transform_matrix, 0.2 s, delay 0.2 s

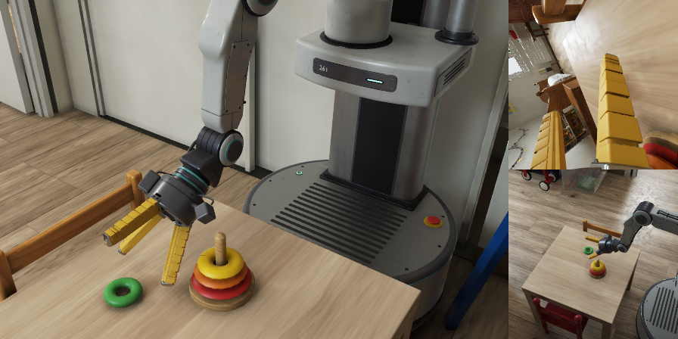R 674 -65 515, 84 -9 -53, -53 5 -85, 101. Camera 1059 462 1067, -69 -50 -52, -59 81 0
matrix: -0.104 -0.528 0.843 0.674 -0.995 0.051 -0.090 -0.065 0.004 -0.847 -0.531 0.515; gripper: 0.101

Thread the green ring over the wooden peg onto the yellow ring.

matrix: -0.104 -0.523 0.846 0.699 -0.995 0.055 -0.088 -0.068 -0.001 -0.851 -0.526 0.492
